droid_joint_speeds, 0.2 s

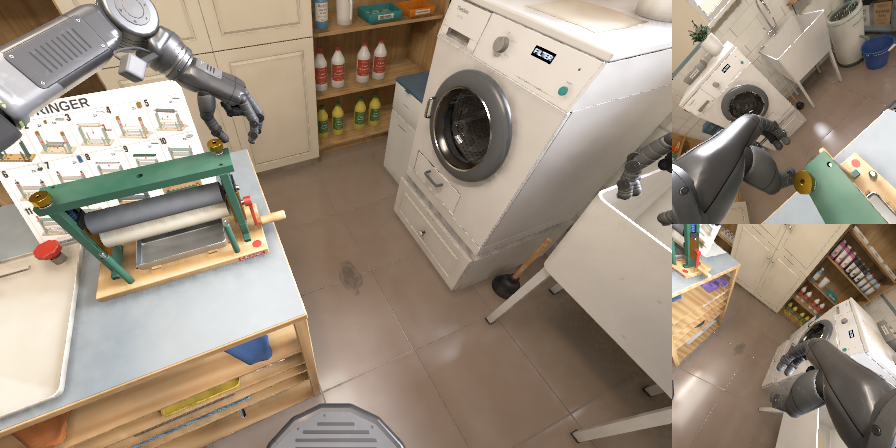R joints 96 98 -69 121 100 -76 5, 337 -397 1161, 0 0 -100, 94 34 0, 33, tips 15 23 125, 24 70 126, 6 71 126, -10 40 66, -21 39 60. L joints 95 37 -87 62 121 -75 -56, 571 190 1097, -1 0 -100, -19 98 0, 35, tips 12 -25 123, 24 -75 125, 6 -75 125, -10 -40 66, -21 -39 59. Torso joints 351. Base. Head 0 50. Camera 74 -1 1438, 63 0 -77, 0 -100 0

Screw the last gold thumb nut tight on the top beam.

[0.00, -0.01, 0.00, -0.01, -0.01, 0.00, 0.00, 0.65, 0.000, 0.000, 0.000, 0.000, 0.000, 0.000, 0.000, 0.000, 0.000, 0.000, 0.000, 0.000, 0.000, 0.000, 0.000, 0.06, 0.13, -0.10, 0.33, -0.17, 0.34, 0.62, 0.65, 0.008, 0.000, -0.001, 0.000, 0.000, 0.000, 0.000, 0.000, 0.000, 0.000, 0.000, 0.000, 0.000, 0.000, 0.000, 0.001, 0.000, 0.000, 0.00, 0.00, 0.00]
